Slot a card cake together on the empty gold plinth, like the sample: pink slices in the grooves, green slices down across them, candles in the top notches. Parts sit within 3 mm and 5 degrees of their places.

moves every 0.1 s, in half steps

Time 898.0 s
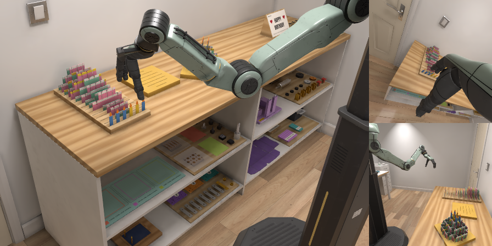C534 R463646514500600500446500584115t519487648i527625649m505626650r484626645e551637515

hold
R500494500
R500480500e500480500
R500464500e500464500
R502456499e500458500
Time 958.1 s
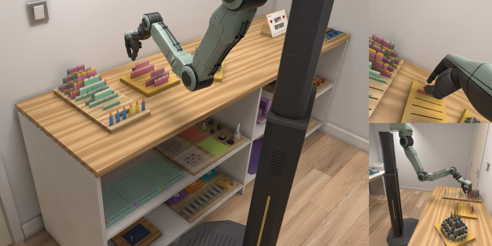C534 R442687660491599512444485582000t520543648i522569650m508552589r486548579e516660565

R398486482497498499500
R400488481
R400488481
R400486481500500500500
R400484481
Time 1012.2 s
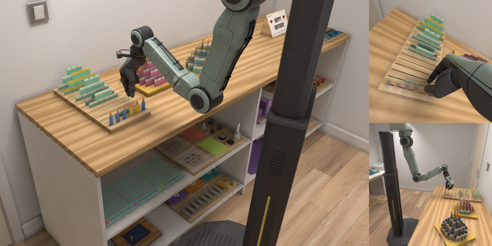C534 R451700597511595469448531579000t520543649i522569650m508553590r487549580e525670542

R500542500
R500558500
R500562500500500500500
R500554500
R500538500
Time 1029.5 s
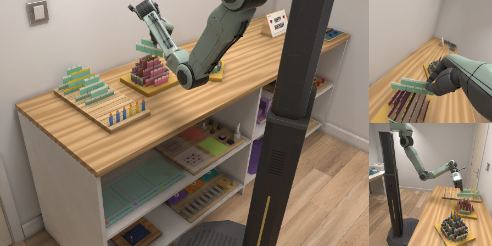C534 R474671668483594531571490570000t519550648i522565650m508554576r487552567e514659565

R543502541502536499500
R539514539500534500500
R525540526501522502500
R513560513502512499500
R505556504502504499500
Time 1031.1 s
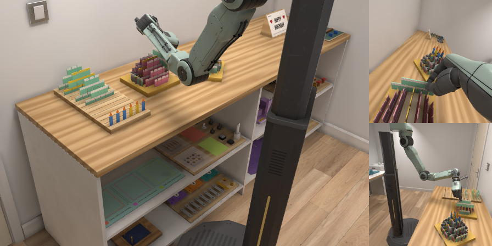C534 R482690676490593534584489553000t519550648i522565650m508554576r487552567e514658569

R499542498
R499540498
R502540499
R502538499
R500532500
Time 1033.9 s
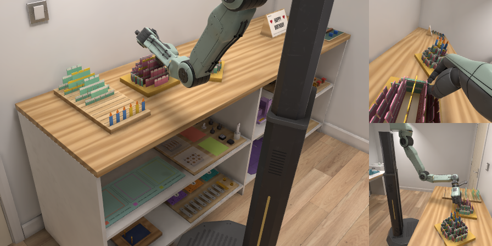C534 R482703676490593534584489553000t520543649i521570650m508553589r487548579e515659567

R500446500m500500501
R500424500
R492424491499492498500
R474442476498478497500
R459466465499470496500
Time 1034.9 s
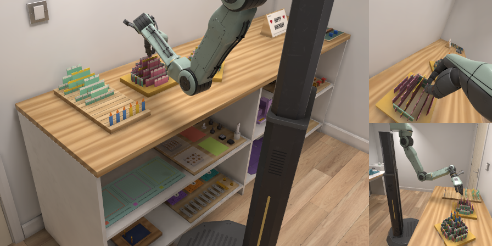C534 R466683663483595527555487582000t520543649i521570650m508553590r487548579e516663559

R454500461498466497500
R455502463498466497500
R454502464498464497500
R454502464498464497500
R454500464498466497500
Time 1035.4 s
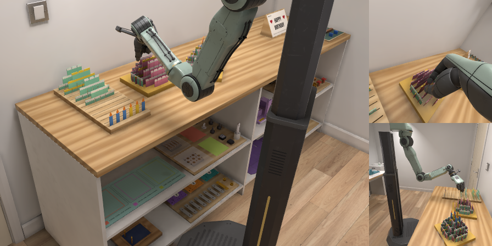C534 R453684652479596519524486596000t520543649i521570650m508553590r487548579e518665553

R454500464499466498500
R453500462499464498500
R454502461498464497500
R455502463498466497500
R454500464498466497500
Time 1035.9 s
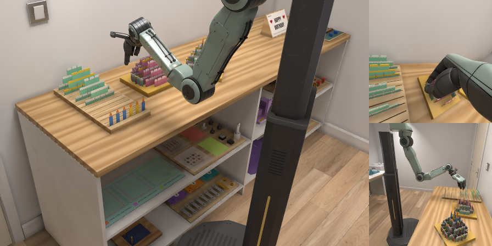C534 R440684641478597510491487599000t520543649i521570650m508553590r487548579e518666551

R451500463498464497500
R453502462498464497500
R454504464498466497500
R454506464498466497500
R455514465499468498500
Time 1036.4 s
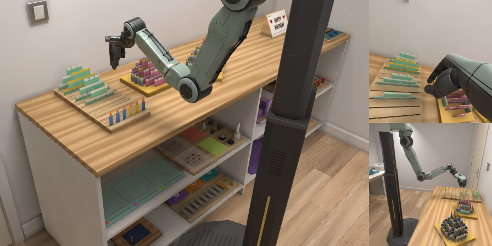C534 R427685630480598502458490590000t520543649i521570650m508553590r487548579e516665551

R460524469499470498500
R473528478499478498500
R489530491
R499526498
R500512500500500500500
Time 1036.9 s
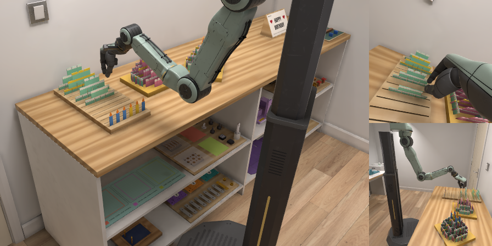C534 R421692625481598498444491582000t520543649i521570650m508553590r487548579e515665551

hold
hold
R500518500
R502540499
R502554499
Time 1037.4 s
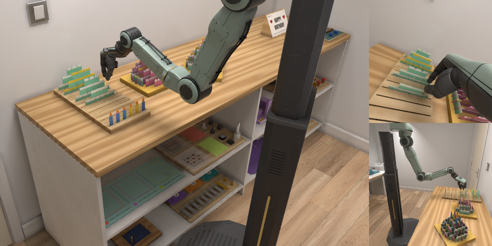C534 R421697625482598498444491582000t520543649i521570650m508553590r487548579e516665550

R500558500
R500548500
R502532499
R500516500
hold
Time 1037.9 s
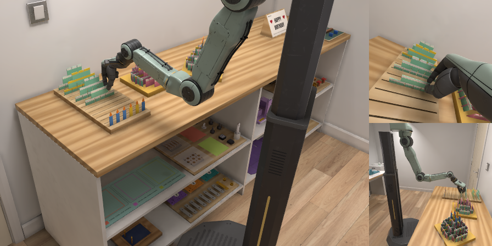C534 R421708625482598498444491582000t520543649i521570650m508553590r487548579e518666549

hold
Rt500502500i500498500
Rt500505500i501495500
hold
Rt500505500i501495500
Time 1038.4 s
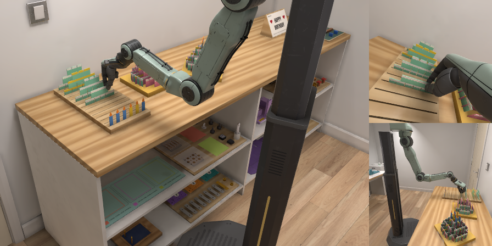C534 R421708625481598498444491582000t520547649i522566650m508553590r487548579e518666549

Rt500501500
R500492500t500506498i501493498m500500499r500501499
R500484500t501511495i502488495m500500496r500500496
R500478500t501515494i502486494
R502472499m500500496r500500496
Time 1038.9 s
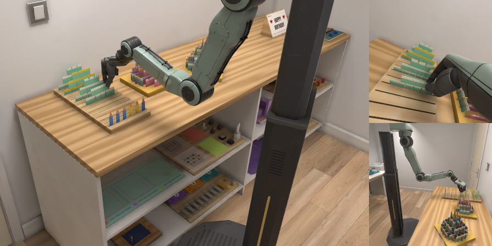C534 R421704625481598498444491582000t519548648i522564650m508553586r487548576e517666549

R500460500t501515495i502486495m500500496r500500497
R500450500t502515495r500500497
R500454500m500500496r500501497
R500466500t502514495m500500496r500501497
R500480500
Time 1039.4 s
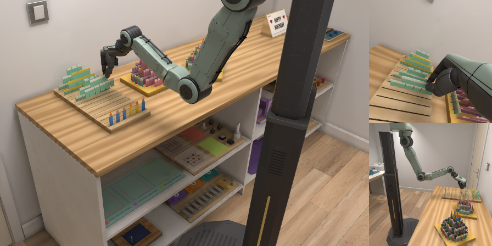C534 R421693625481598498444491582000t519548648i522564650m508553580r487549571e516665550

Rm500500497r500501497
Rm500500497r500501497
hold
R500496500m500501498r500501498
R500478500
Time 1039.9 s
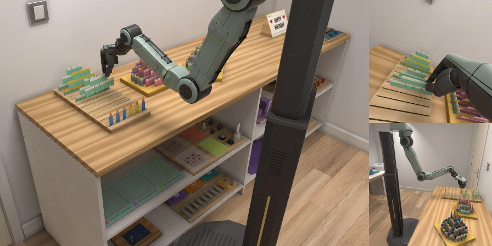C534 R421692625482598498444491582000t519548648i522564650m508553576r486551568e515665551

R501458502500502500500
R511448509500512500500
R523450516498524501500
R531462520498532501500
R533474524500536500500
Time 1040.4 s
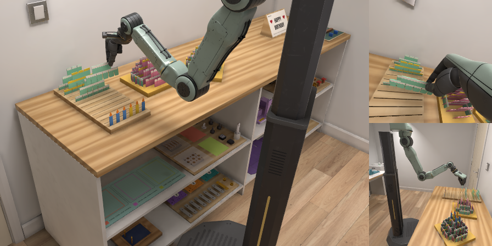C534 R427680629480598501461491592000t519548648i522564650m508554576r486551567e513664552

R533480524500536500500
R533484524501536502500
R533486524501538502500
R533488524500538500500
R533488524500538500500
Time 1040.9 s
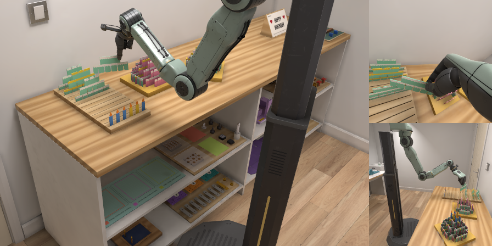C534 R436675636480598509496491599000t519548648i522564650m508554576r486551567e512663553

R533490524500536500500
R533492524500536500500
R534492525500538500500
R531490525500538500500
R531490525500536500500
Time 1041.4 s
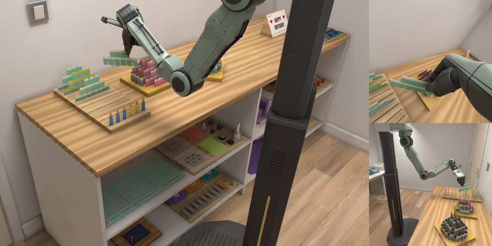C534 R445673643483597515531491595000t519548648i522564650m508554576r486551567e508661556

R533492524500536500500
R533492524500538500500
R534492525500538500500
R532492526500536500500t503514495r500501500
R533496524500536500500
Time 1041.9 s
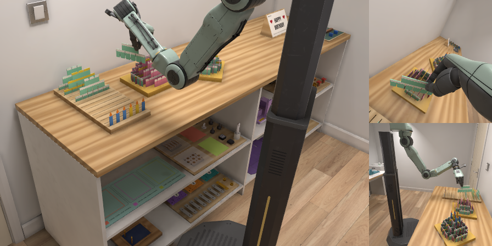C534 R455671650488597520562492578000t520548648i522564650m508554576r486552567e504657561

R533498524500536500500
R531502525500536500500
R530512523500534500500
R521538517500526500500
R511560509500514500500
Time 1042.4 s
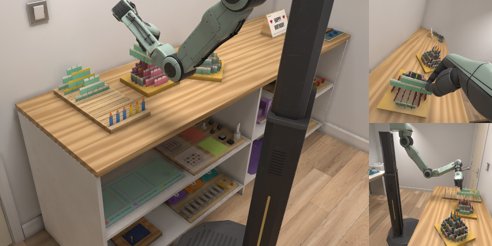C534 R462677656494597522582492556000t520548648i522564650m508554576r486552567e501653567

R504556502
R502538499
R499518498500500500500
R500506500
R500500500
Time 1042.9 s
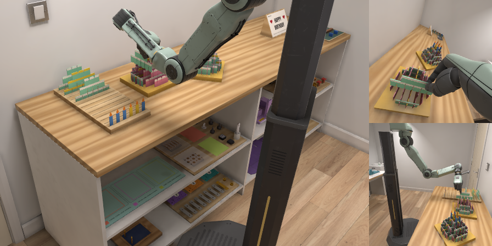C534 R463684656494597523583492555000t520548648i522564650m508554576r486552567e503654566

hold
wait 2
R500502500
R500506500500498500500
R500516500
R500524500
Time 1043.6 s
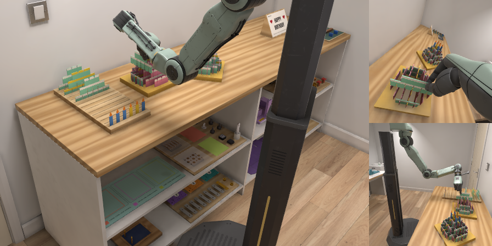C534 R463686657494597522582492556000t520548648i522564650m508554576r486552567e503655565

R500534500
R500538500
R502540499
R500540500
R500540500
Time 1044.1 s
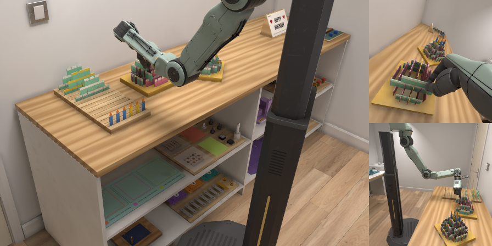C534 R463697657494597522582492556000t520548648i522564650m508554576r486552567e504656564

R500538500
R500532500
R500524500
R501512497
hold
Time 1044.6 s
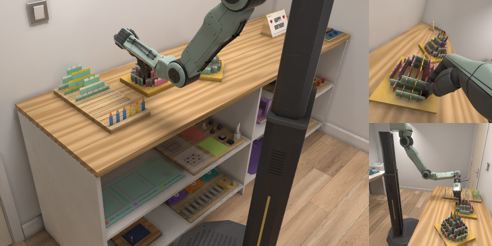C534 R463704656494597522582492556000t520548648i522564650m508554576r486552567e505657564

hold
hold
Rt503511497i502489496
Rt501504499i501496499
Rt500499500i500501500
hold
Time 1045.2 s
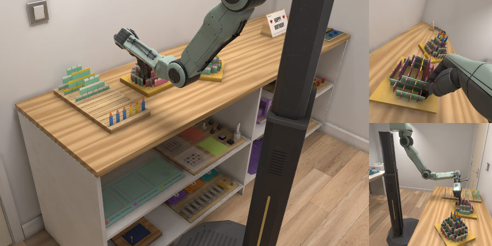C534 R463704656494597522582492556000t520547649i522565650m508554576r486552567e505657563

Ri500501500
Rt500499500
Rt500497500i499503500
Ri499503499
hold
Ri500503500m500501504r500498505
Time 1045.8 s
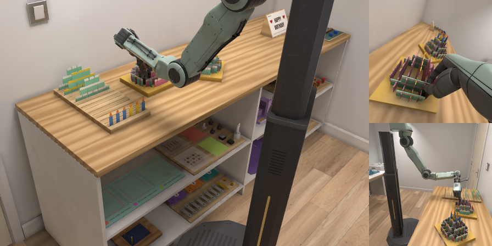C534 R463704656494597522582492556000t519544649i522568650m508554576r486552567e505657563

Rm500500505r500499506
Rt500499500m500497507r500499506
Rm500498508r500499507
Rm500501505
Rm500502504r500498505
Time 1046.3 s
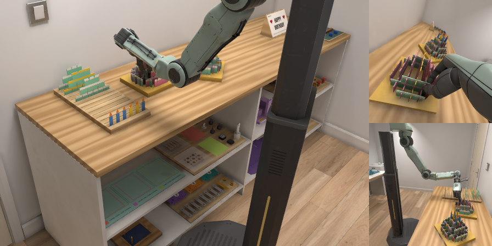C534 R463704656494597522582492556000t519543649i522570650m508553586r487549577e505657563

R500496500m500500503
R500478500m500499503
R498454501r500500501
R497430499500498500500
R492418496501494497500
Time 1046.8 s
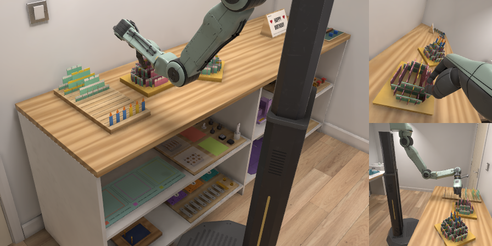C534 R462692656494597523582492557000t519543648i522570650m508552589r487548580e505656564

R478436489499482496500
R462464483501470494500
R455484480501464494500
R454492478501462494500
R455496477501462494500
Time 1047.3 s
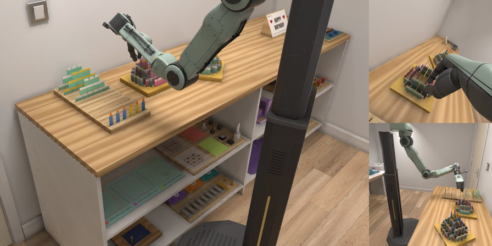C534 R451684651493597521560488579000t519543648i522570650m508552589r487548580e504657560

R457498479501464494500
R455500480499464496500
R454502478501464497500
R454500478502464496500
R455500477501464494500
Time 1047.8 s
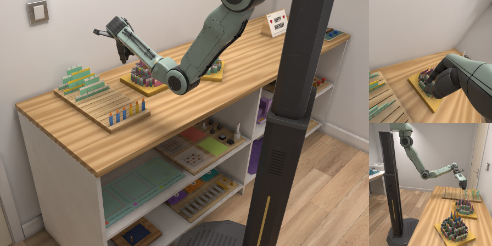C534 R439684645491598519529484594000t519543648i522570650m508552589r487548580e505660555

R457498479499464496500
R455500480499462496500
R455500480499462496500
R454500478501464497500
R454500478501464497500
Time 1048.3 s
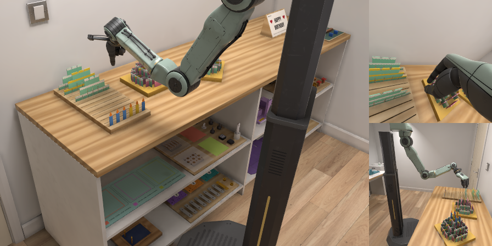C534 R426684639490598516493484598000t519543648i522570650m508553589r487548580e505660554

R457500479501464494500
R457500479501464494500
R455502480501462497500
R455504480501462497500
R455508480499464496500
